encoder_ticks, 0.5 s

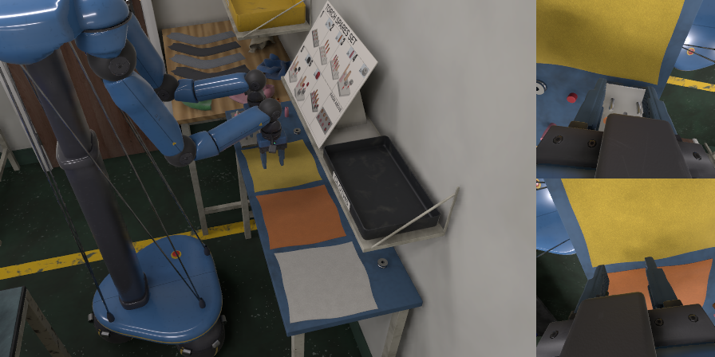R joints -15 13 87 0 -100 -71, 500 -99 97, 0 0 -100, 100 -6 0, 51. L joints -16 14 86 0 -100 -77, 503 93 96, 0 0 -100, -100 5 0, 51. Torso joints 802. Base. Camera 165 -1334 1196, 18 71 -68, 96 -28 -4
1872,2194,3042,2050,911,1237,51,1863,2203,3026,2048,914,1175,51,802,0,0,2048

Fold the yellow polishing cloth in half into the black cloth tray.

1895,2249,2860,2050,1037,1214,51,1870,2283,2810,2048,1052,1168,51,802,0,0,2048
